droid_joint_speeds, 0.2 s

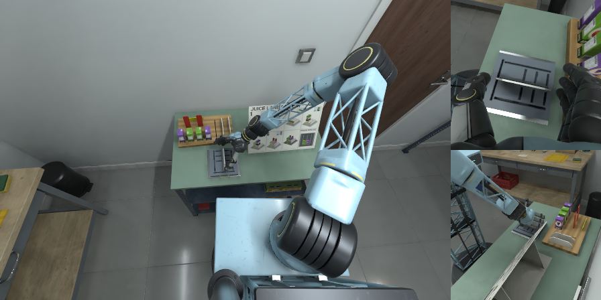R joints 29 74 37 116 2 14 -28, 530 216 88, -16 63 -76, 97 25 1, 142, tips 0 -85 176, 30 81 178, 0 81 178, -30 81 178. Torso joints 796. Base. Camera 6 204 1070, 49 0 -87, 1 -100 0

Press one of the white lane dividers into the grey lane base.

[-0.60, -0.36, -0.22, -0.17, -0.85, 0.40, 0.39, 0.18, 0.000, 0.024, 0.001, 0.000, -0.032, 0.001, 0.000, -0.037, 0.000, 0.000, -0.033, 0.000, 0.001, 0.000, 0.000, 0.00]
